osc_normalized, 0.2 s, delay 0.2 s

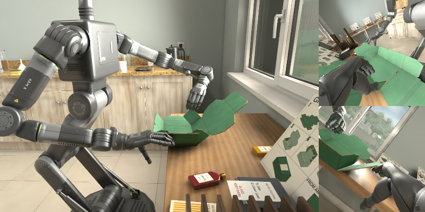R 353 -213 801, 63 23 -74, 70 25 67, 96, tips 15 -12 123, 21 104 125, 4 106 125, -13 107 121, -27 102 103. L 435 161 866, -29 -20 -93, 10 96 -24, 29, tips 15 -25 124, 21 -68 125, 4 -69 125, -12 -69 122, -28 -72 109. Base. Camera 525 -955 1216, -21 93 -29, 98 21 -3

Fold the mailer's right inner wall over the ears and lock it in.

[0.000, 0.000, 0.000, 0.000, 0.000, 0.000, -1.00, 0.000, 0.000, 0.000, 0.000, 0.000, 0.000, 0.000, 0.000, 0.000, 0.000, 0.000, 0.000, 0.000, 0.000, 0.000, 0.000, 0.004, -0.057, 0.000, 0.000, 0.000, 0.40, 0.000, 0.000, 0.000, 0.000, 0.000, 0.000, 0.000, 0.000, 0.000, 0.000, 0.000, 0.000, 0.000, 0.000, 0.000, 0.000, 0.000, 0.000]
